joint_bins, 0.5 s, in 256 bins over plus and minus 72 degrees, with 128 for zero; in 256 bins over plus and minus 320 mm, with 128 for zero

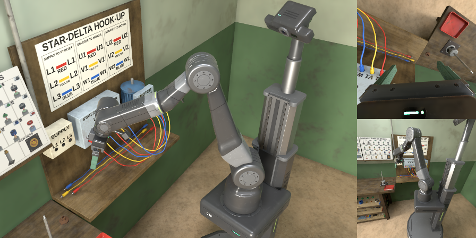R joints 46 31 80 -3 52 7, 397 -455 1022, 17 -23 -96, 78 62 -1, 110. Torso joints 437. Base. Camera 939 465 1903, -60 -56 -57, -68 73 0

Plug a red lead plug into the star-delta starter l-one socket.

130 158 113 143 117 76 255 128 128 128 128
